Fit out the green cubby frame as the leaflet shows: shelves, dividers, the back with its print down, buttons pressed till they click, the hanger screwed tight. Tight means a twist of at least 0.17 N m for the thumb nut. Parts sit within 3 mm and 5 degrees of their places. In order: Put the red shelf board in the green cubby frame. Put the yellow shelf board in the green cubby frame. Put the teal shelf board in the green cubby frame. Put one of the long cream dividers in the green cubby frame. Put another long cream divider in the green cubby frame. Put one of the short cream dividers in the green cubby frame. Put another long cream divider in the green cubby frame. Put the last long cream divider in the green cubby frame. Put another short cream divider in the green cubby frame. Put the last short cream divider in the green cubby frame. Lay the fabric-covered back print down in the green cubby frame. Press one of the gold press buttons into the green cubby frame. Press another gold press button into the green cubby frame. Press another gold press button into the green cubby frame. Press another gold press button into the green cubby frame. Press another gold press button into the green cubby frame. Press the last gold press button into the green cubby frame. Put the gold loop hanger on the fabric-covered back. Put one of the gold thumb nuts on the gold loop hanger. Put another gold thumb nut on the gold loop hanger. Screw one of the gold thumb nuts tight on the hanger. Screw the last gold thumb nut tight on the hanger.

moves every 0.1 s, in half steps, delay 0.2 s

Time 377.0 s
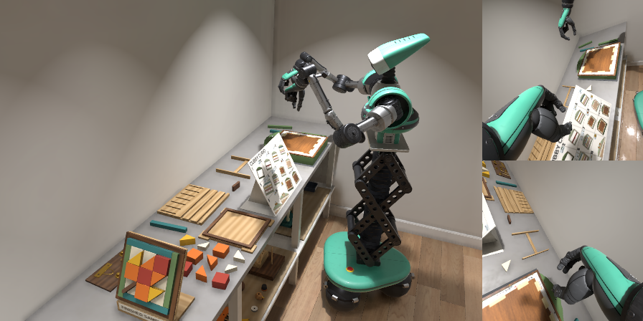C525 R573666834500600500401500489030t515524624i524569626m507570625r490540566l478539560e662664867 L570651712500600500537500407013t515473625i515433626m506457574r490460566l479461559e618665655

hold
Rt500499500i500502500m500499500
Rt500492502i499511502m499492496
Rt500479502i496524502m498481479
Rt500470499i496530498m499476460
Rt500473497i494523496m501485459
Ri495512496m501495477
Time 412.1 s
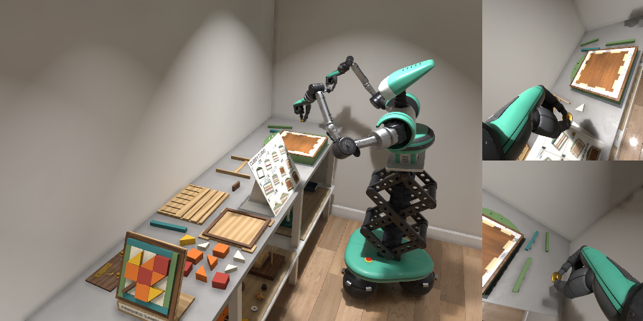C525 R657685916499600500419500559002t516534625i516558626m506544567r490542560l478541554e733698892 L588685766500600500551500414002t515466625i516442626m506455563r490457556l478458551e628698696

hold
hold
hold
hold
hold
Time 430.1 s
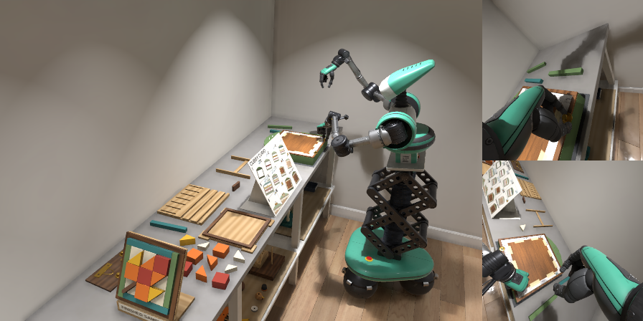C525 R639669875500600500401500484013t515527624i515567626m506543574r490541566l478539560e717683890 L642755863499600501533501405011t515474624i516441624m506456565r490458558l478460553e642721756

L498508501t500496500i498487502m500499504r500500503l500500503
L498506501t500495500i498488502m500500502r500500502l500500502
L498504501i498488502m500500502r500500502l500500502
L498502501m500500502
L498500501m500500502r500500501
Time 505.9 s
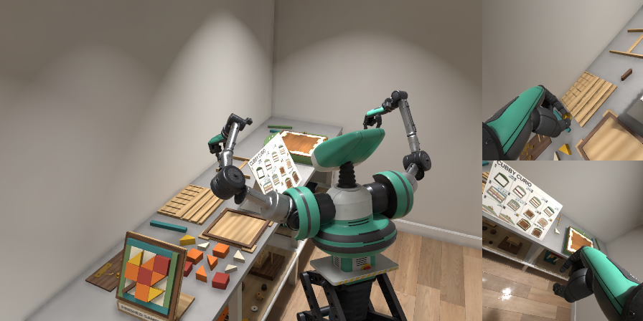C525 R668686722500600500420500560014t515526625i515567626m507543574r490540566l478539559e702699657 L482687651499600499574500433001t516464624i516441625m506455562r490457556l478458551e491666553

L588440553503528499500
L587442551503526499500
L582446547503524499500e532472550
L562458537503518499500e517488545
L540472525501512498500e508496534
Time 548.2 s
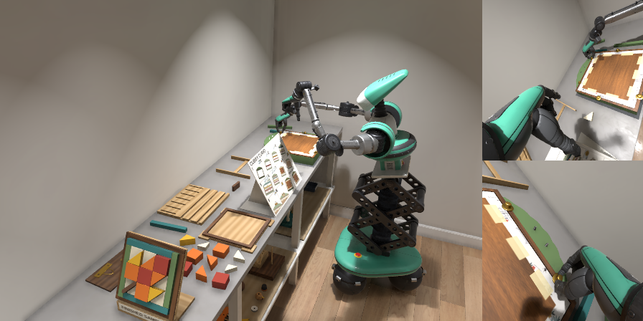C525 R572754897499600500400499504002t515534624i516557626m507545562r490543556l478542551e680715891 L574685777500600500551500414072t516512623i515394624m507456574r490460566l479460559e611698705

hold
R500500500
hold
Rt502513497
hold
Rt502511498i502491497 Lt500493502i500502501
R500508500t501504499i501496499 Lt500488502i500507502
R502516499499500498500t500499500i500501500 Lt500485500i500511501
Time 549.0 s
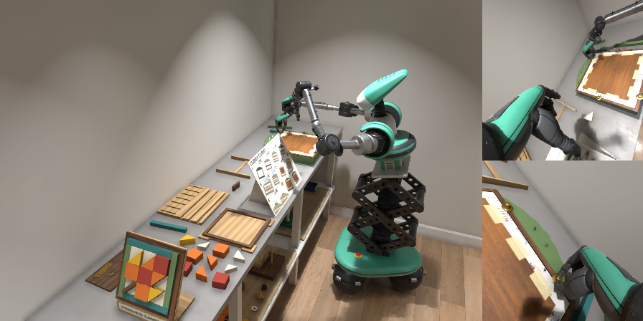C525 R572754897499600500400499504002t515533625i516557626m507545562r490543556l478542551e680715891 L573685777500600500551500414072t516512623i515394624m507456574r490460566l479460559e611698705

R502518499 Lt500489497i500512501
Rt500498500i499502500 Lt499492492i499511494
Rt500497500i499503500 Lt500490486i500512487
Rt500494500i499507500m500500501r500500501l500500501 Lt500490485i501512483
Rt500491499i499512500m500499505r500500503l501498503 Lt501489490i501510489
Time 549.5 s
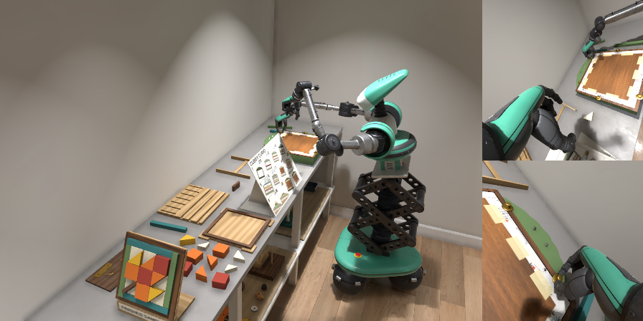C525 R572754897498600500400498504004t515532625i516557625m507545562r490543556l478542551e680715891 L574685777500600500551500414043t515492619i515413622m507456574r490460566l479460559e611698705

Rt500490500i499513501m500499504r500499504l500499503 Lt500495495i501509495
Rt500490501i499511501m499499507r500498506l501498505 Lt500497499i500503499
Rt500492501i499510501m499500504r500500504l500500503 Li500501499
Rt500493501m500501504r500501503l500500503 Lt500497500i500502499m500500499r500500499
Ri499507501m500500502r500500502l500500502 Lt501500500i500502500m499500500r501500500
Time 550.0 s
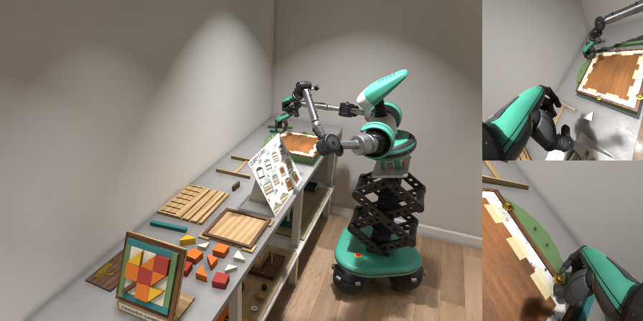C525 R572755897499600500400499504013t515526624i516566624m506543569r490541562l478540556e680715891 L574685777500600500551500414024t516481607i516427608m507456574r490460566l479460559e611698705

Rm500500502r500500502 Li500501500r500499500
R501514502501500497500i499504502m500500502l501500501 Lt500498499i500502499m500500499r500500499l500500499
Rm500500502r500499501l501500501 Lt500499500i500500501m501500500r499500500l500501500
R501514502i499503501m500500502r500499501 Lt500498500i500502500
Rt501501500i499503501 Li500499500m500500501r500500501l500500501
Rt500504500r500499501l500499501 Li500499500
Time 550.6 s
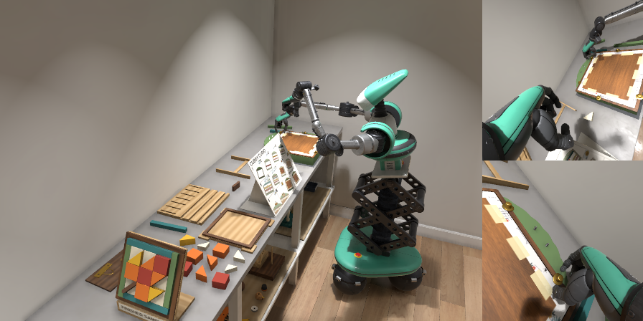C525 R572754897499600500400499504020t515521624i515569625m506544573r490541565l478540559e680715891 L574685777500600500551500414021t517479606i517429607m506456573r490460565l479461559e611698705

Rt500505500i499502501
Rt500504500
Rt500503500i499502501
Rt500501500i499502501
R504514503t500501500i499502501
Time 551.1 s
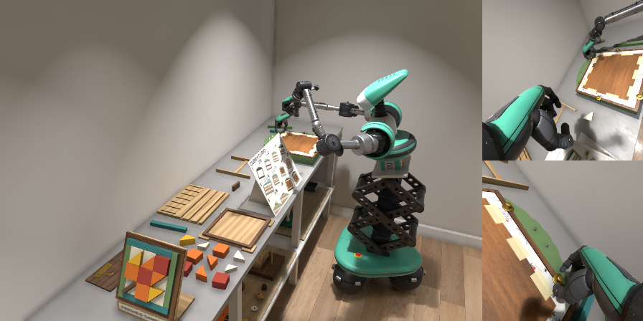C525 R572754897498600500400498503015t515525624i515568626m506543574r490540566l478539560e680715891 L574685777500600500551500414020t517478606i517428608m506456574r490460566l479461560e611698705

R504512503t500501500
R502510504i500501500
R501508502
R501506502i500500499
R501500502
R501486502
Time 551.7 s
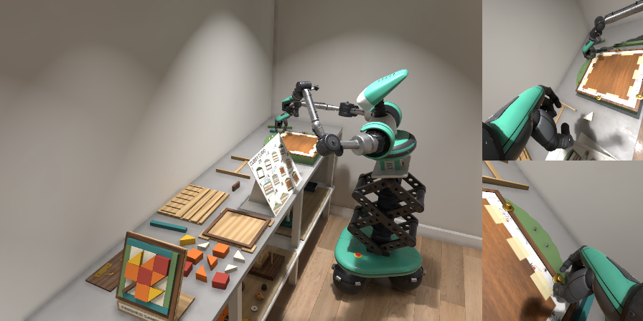C525 R572754897499600500400499503014t515526624i515568626m506544574r490540566l478539560e680715891 L573685777500600500551500414020t517478606i517428608m506456574r490460566l479461560e611698705

R503468501i500499500
R510442502i500499500
R521424503
R540414505500506500500i500499500
R554410507500512500500
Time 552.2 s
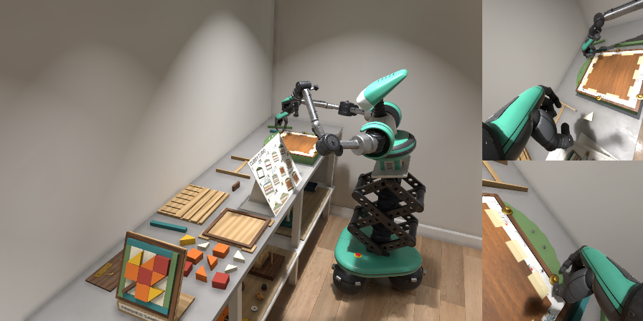C525 R573748897500600500400500504014t515526624i515568626m506544574r490540566l478539560e680712891 L573685777500600500551500414020t517478606i517428608m506456574r490460566l479461560e611698705

R567412510499516498500e549462532
R570412511499514498500
R572412512499514498500
R573410509499514498500
R574410511499514498500
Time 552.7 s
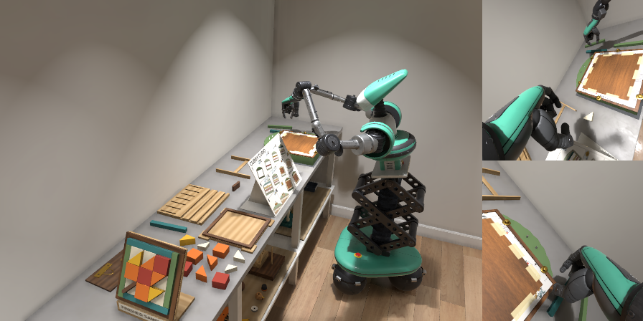C525 R586726899499600500401499513014t515526624i515567626m506544574r490540566l478539560e691704899 L573685777500600500551500414020t517478606i517428608m506456574r490460566l479461560e611698705

R571410510499514498500
R572412512499514498500
R571412510499512498500
R573410509499512498500e533464504
R573410509501514497500
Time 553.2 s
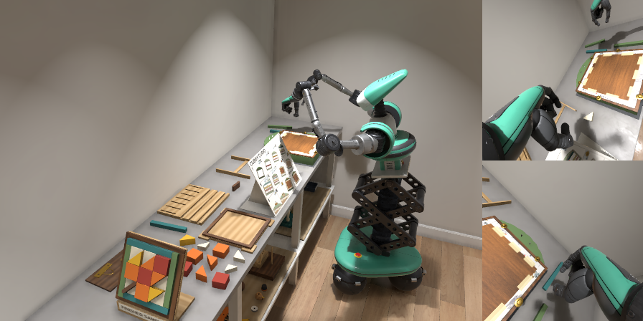C525 R605704902499600500403499525014t515526624i515567626m506544574r490540566l478539560e701698903 L573685777500600500551500414020t517478606i517428608m506456574r490460566l479461560e611698705

R574410511502514499500
R571412510500514500500
R570414511499512498500
R562420510499512498500
R548436508501510497500
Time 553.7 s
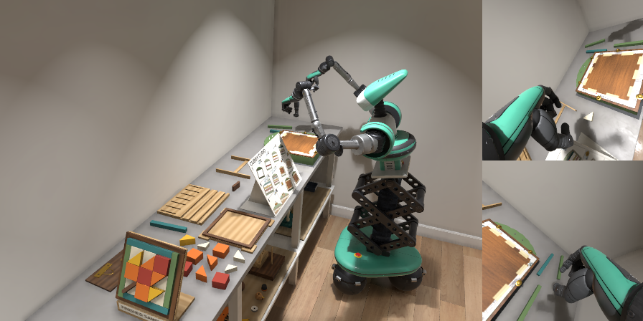C525 R623681904499600500407499536014t515526624i515567626m506544574r490540566l478539560e709689903 L573685777500600500551500414020t517478606i517428608m506456574r490460566l479461560e611698705

R533458504502506499500
R516480501
R507492501500502500500
hold
hold
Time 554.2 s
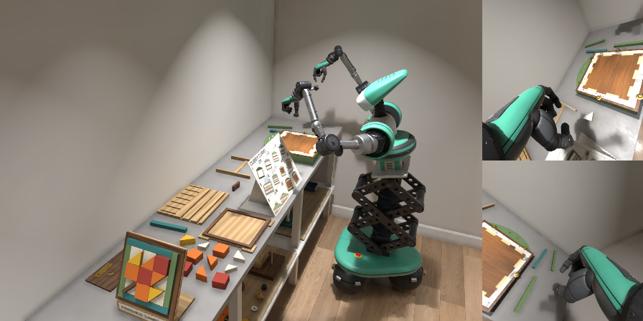C525 R634668906499600500410499543014t515526624i515567626m506544574r490540566l478539560e710684902 L573685777500600500551500414020t517478606i517428608m506456574r490460566l479461560e611698705

hold
hold
hold
R498502501
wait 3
Ri500501500
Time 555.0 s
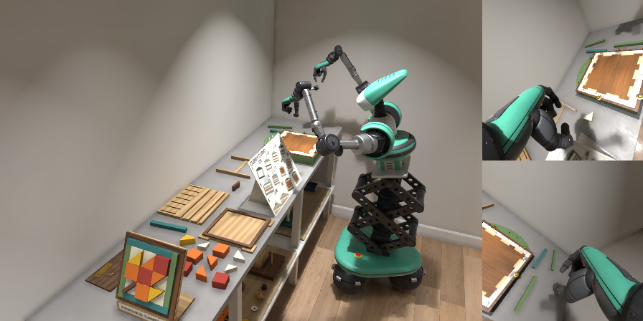C525 R634668906500600500410500543014t515526624i515567626m506544574r490540566l478539560e710684902 L573685777500600500551500414020t517478606i517428608m506456574r490460566l479461560e611698705

Rt499492502i499510502
Rt499479502i499524502
Rt500468500i500532499
Rt501471497i501526496
Rt501482496
hold
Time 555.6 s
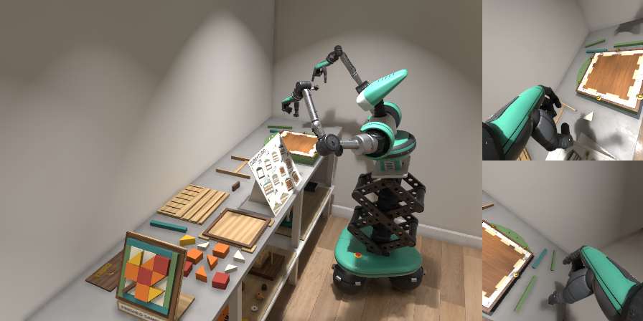C525 R634668906500600500410500543055t515500626i514596627m506544574r490540566l478539560e710684902 L573685777500600500551500414020t517478606i517428608m506456574r490460566l479461560e611698705

hold
hold
hold
B500504501
B501512503
B503522505
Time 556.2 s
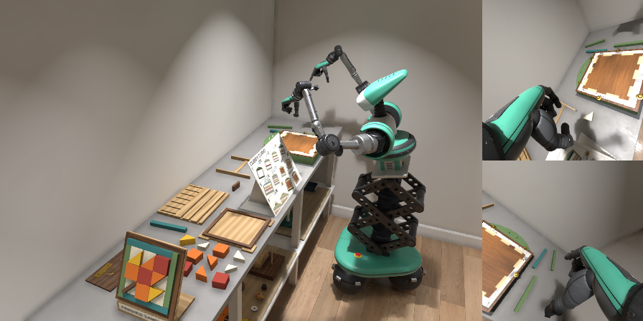C525 R634668906500600500410500543071t515488623i515605624m506544574r490540566l478539560e710684902 L573685777500600500551500414020t517478606i517428608m506456574r490460566l479461560e611698705

B504531507
B505540508
B506549510
B507556512
B507562514
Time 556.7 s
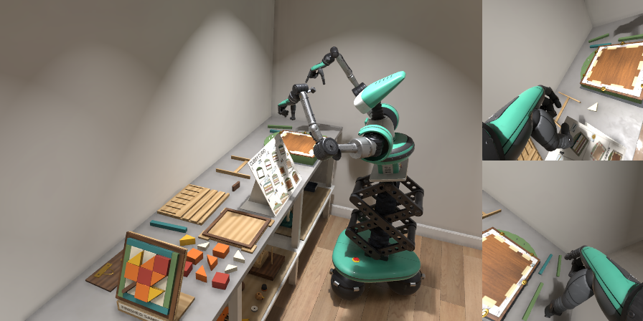C525 R624668892500600500409500541071t515488623i515605624m506544574r490540566l478539560e701684891 L566685762500600500553500415020t517478606i517428608m506456574r490460566l479461560e606698693

B507567515
B508571515
B508573516
B508574516
B508574516
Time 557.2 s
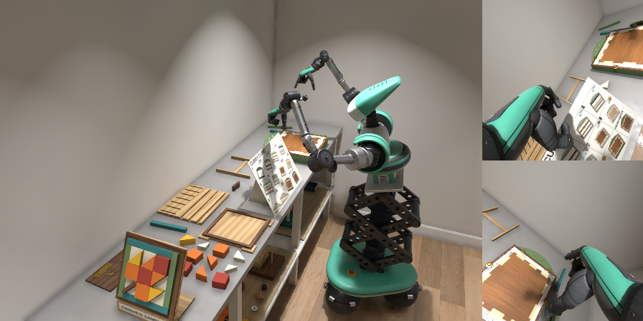C525 R601668858500600500407500537071t515488623i515605624m506544574r490540566l478539560e679684863 L549685725500600500557500418020t517478606i517428608m506456574r490460566l479461560e593698660

B508572516
B508569515
B507565514
B507560513
B506553512
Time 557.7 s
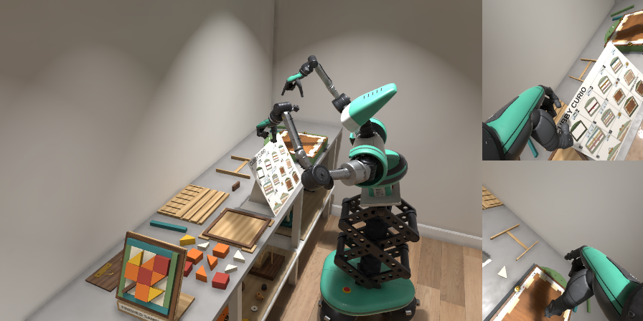C525 R577668820500600500405500532071t515488623i515605624m506544574r490540566l478539560e656684829 L534685684500600500561500421020t517478606i517428608m506456574r490460566l479461560e581698621

B506545510
B504536508
B503527506
B502517504
B501508502
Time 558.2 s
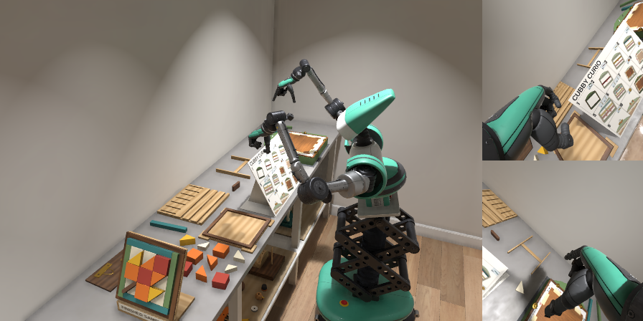C525 R563668794500600500404500528071t515488623i515605624m506544574r490540566l478539560e640684804 L524686657500600501564500423020t517478606i517428608m506456574r490460566l479461560e574698594

B502506501
B504512502
B507521505
L495504489500500500500 B509531507
B511540509
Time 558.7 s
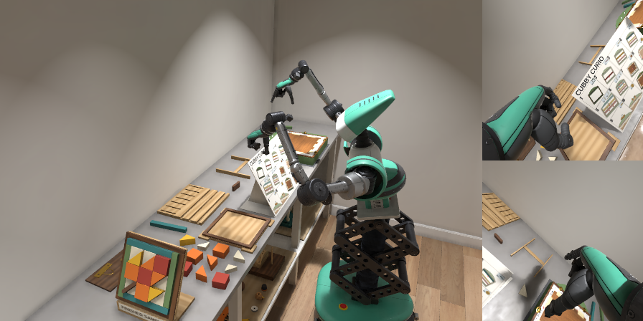C525 R561668790499600499404499527071t515488623i515605624m506544574r490540566l478539560e636684798 L523685652500600500565500424020t517478606i517428608m506456574r490460566l479461560e572698587

B514548510
B516554512
B518560514
B518564515
B519568516
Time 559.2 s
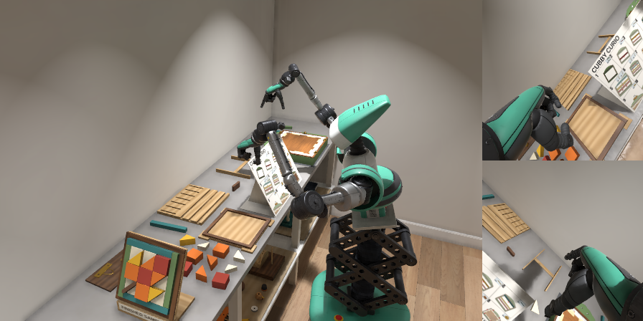C525 R544668765499600500403499524071t515488623i515605624m506544574r490540566l478539560e621684778 L511685626500600500568500426020t517478606i517428608m506456574r490460566l479461560e563698566

B520571516
B521572516
B521571516
B520570516
B519567515
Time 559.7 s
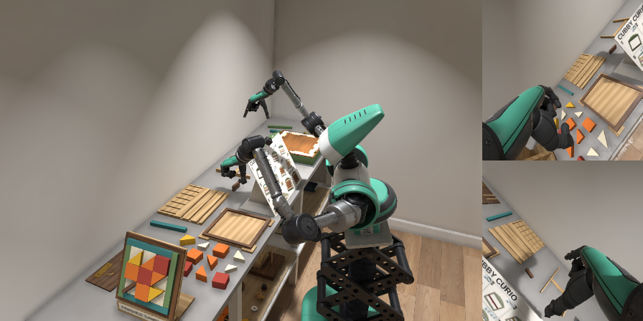C525 R520668725500600500402500518071t515488623i515605624m506544574r490540566l478539560e597684745 L495685585500600500572500430020t517478606i517428608m506456574r490460566l479461560e551698529

B518562514
B516556513
B515550512
B512542510
B510534508
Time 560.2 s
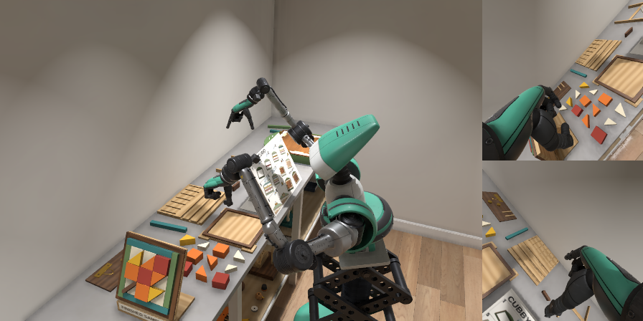C525 R501668689500600500401500513071t515488623i515605624m506544574r490540566l478539560e576684712 L483685548500600500575500434020t517478606i517428608m506456574r490460566l479461560e542698494

B507525505
B505516503
B502507502
B503506502
B506512503
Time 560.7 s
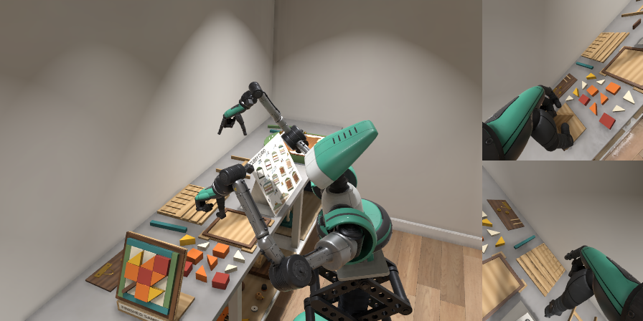C525 R493668673500600500401500511071t515488623i515605624m506544574r490540566l478539560e567684695 L478685531500600500576500435020t517478606i517428608m506456574r490460566l479461560e538698477

B511521505
B515530507
B519538509
B522546511
B525551513
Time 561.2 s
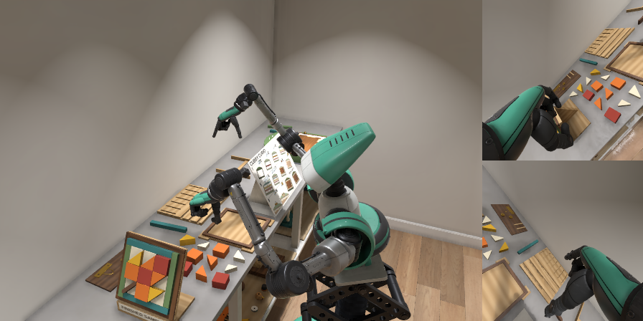C525 R486668663499600500400500509071t515488623i515605624m506544574r490540566l478539560e560684687 L474685521500600500577500437020t517478606i517428608m506456574r490460566l479461560e534698468

B528557514
B530561515
B531565516
B532566517
B533567517
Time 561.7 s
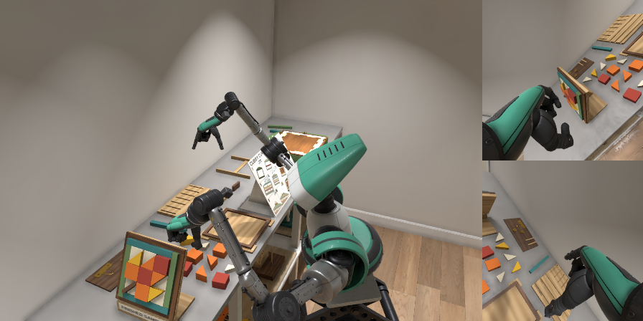C525 R466668630500600500400500505071t515488623i515605624m506544574r490540566l478539560e540684659 L460685487500600500580500441020t517478606i517428608m506456574r490460566l479461560e524698439

B532566516
B531565515
B530562515
B528557514
B525551513
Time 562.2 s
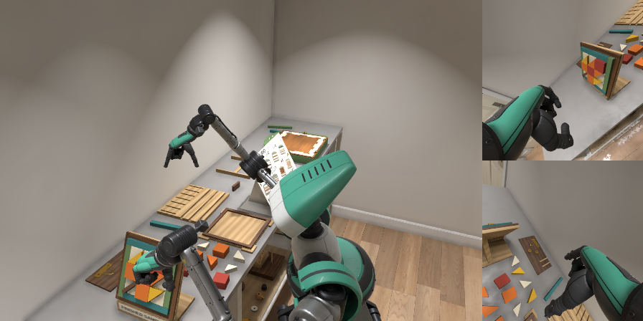C525 R444668589500600500400500499071t515488623i515605624m506544574r490540566l478539560e516684622 L447685446500600500584500445020t517478606i517428608m506456574r490460566l479461560e513698402

B522545511
B518538509
B514529507
B510521506
B507512503
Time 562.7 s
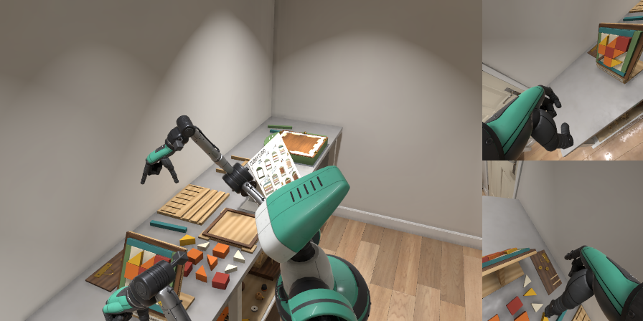C525 R430668559500600500400500495071t515488623i515605624m506544574r490540566l478539560e500684594 L439686417500600500586500449020t517478606i517428608m506456574r490460566l479461560e507698374

hold
hold
hold
hold
hold
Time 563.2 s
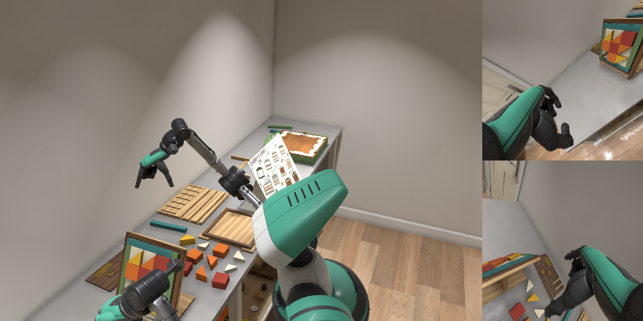C525 R428668555500600500400500494071t515488623i515605624m506544574r490540566l478539560e496684587 L437685412500600500586500449020t517478606i517428608m506456574r490460566l479461560e505698367

hold
hold
hold
hold
hold
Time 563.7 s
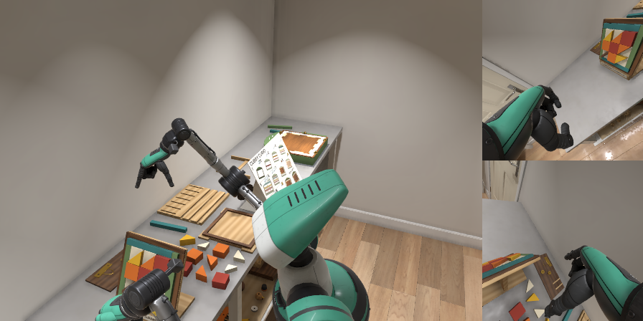C525 R428668555500600500400500494071t515488623i515605624m506544574r490540566l478539560e497684587 L437685412500600500586500449020t517478606i517428608m506456574r490460566l479461560e505698367

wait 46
R500502500t500502501i500499500
R492510502498502500500t500512502i500494502
R482524503498504500500t500516501i500490501
R466546506496506502500t500513498i500489500
R451566509494510502500t500509493i500491496
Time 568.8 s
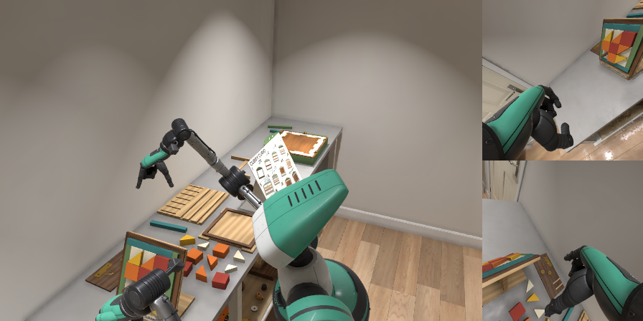C525 R427669555500600500400500495066t515491624i515601625m506544574r490540566l478539560e497684588 L438685412500600500586500449020t517478606i517428608m506456574r490460566l479461560e505698367

R441578511492512502500t500509487i500490489
R437584510490512501500t501510485i501488483
R437588510490512501500t501511489i501490487
R437588510490512501500t500506494i501491493
R437586510492512502500i500497498e496528502
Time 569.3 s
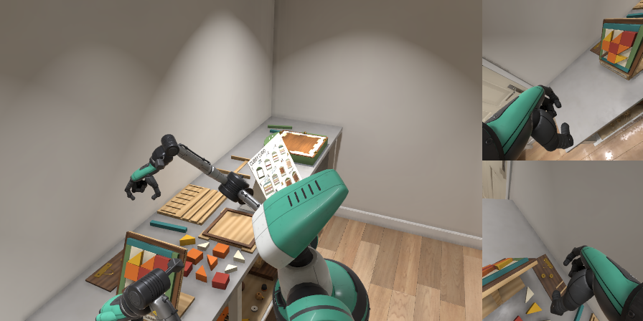C525 R415685556499600494400499503034t516513612i516581614m506544574r490540566l478539560e496692590 L437685412500600500586500449020t517478606i517428608m506456574r490460566l479461560e505698367

R435586510492514504500t500504499i500496499e494524500
R435586510492514504500t500502500m500500499r500500499l501501499
R435586510492512504500t500501500i500498500m499500500r500501500l501500500
R435586510492512502500t500499500m499500500
R437586510490514501500t500502499i500497499m500500499r500500499l500500499
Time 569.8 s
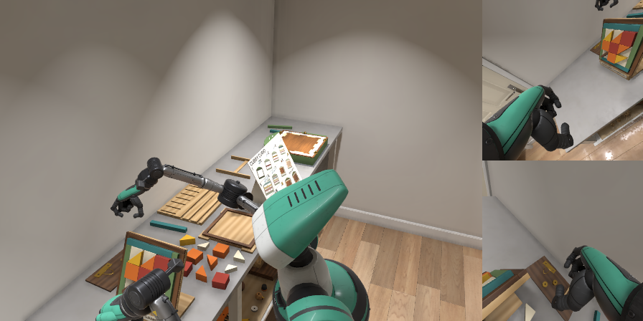C525 R399707559497599487401499514022t516521606i517572607m506544574r490540566l479539560e494700590 L437685412500600500586500449020t517478606i517428608m506456574r490460566l479461560e505698367

R435586508490514503500t501500500i500499500m501500500r500499500l500501500
R435586510492514504500t501501500i500501500l500501500
R435586510492512504500m500500501r500500501l500500501
R435586510492514504500
R437586508490514503500e467520454
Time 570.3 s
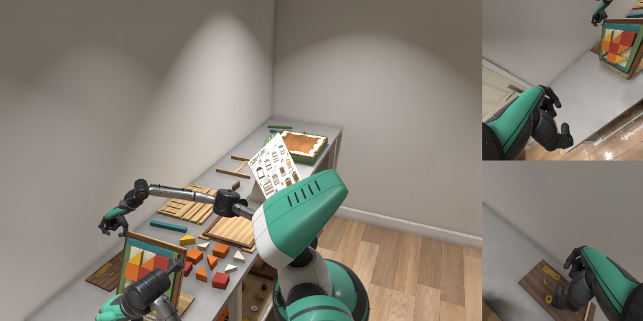C525 R382729561494598479403499525020t517521606i517570607m506544574r490540566l479540560e488707584 L437685412500600500586500449020t517478606i517428608m506456574r490460566l479461560e505698367

R441586509490516503500
R452580507
R466576504498506502500
R480556501
R492536502
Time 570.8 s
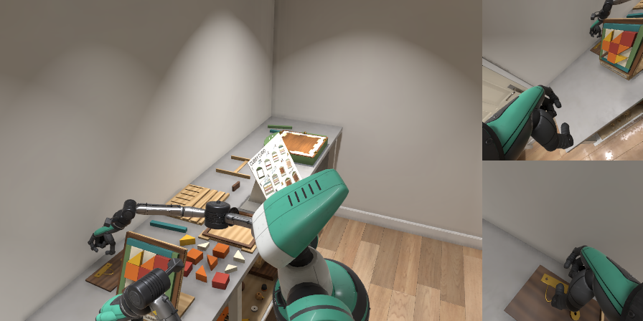C525 R367751563491596472406501535020t517522606i517572607m506544574r490540566l478539560e479713572 L437685412500600500586500449020t517478606i517428608m506456574r490460566l479461560e505698367

R498516500
hold
hold
hold
hold
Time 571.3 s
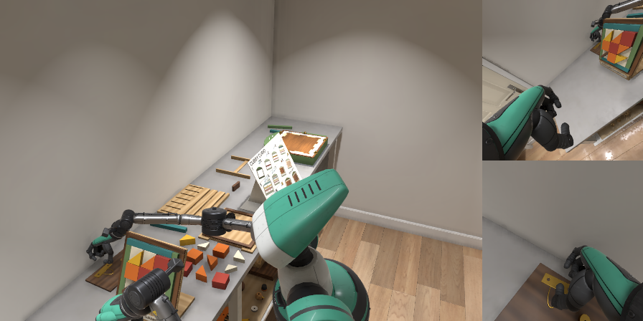C525 R365760563490596472407500536020t517522606i517572607m506544574r490540566l478539560e477716567 L437685412500600500586500449020t517478606i517428608m506456574r490460566l479461560e505698367

R502508502
R502520504500502500500
R504534504500504500500
R504540502500504502500
R502536502
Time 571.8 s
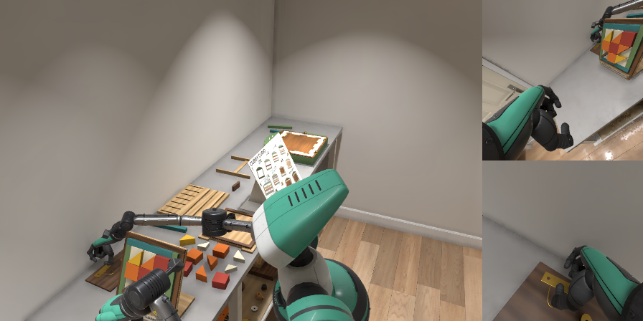C525 R365763564489596473407500537020t517522606i517572607m506544574r490540566l478539560e478717567 L437685412500600500586500449020t517478606i517428608m506456574r490460566l479461560e505698367

R502530502
R500520498
R500516500
hold
hold
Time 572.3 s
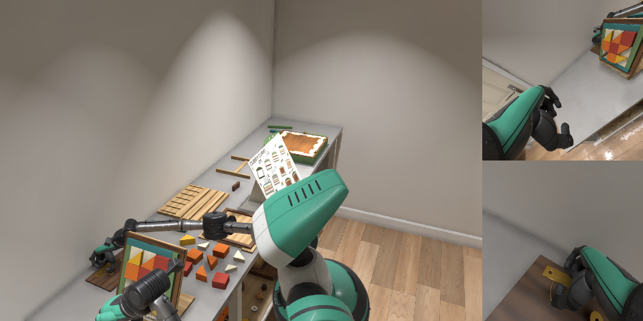C525 R365771564488595473408499538020t517522606i517572607m506544574r490540566l478539560e478721567 L437685412500600500586500449020t517478606i517428608m506456574r490460566l479461560e505698367

hold
hold
R500502500
hold
R500504498
Rt499500501
hold
Ri500500501
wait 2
Rt500505500i500495500
hold
Rt501504500i501495500
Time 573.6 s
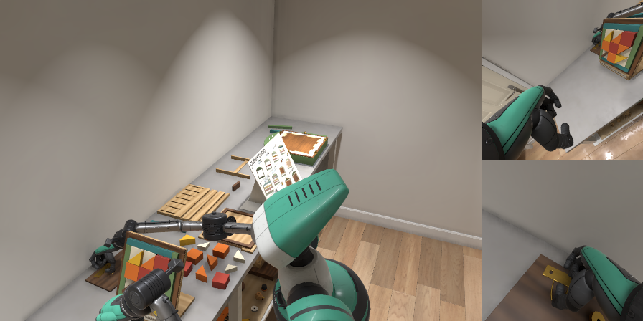C525 R365772564488595473408499538020t517522606i517571608m506544574r490540566l478539560e478721567 L438685412500600500586500449020t517478606i517428608m506456574r490460566l479461560e505698367

Ri501495500
Rt500502500i500495500
Rt500502500i500495500
Rt500504500i501495500
Rt500499500i500499500
